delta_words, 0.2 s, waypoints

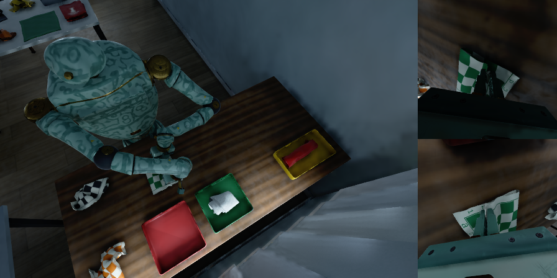R -203 971 208, -41 91 -9, -79 -40 -46, 3. L -265 970 315, -29 90 -31, 79 41 46, 10. Base. Camera 1005, 0 91 42, 100 0 0

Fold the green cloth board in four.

R right 8 down 5 away 4 tipaway 0 close 3 L right 2 down 5 away 1 tipaway 0 close 10 B500500500
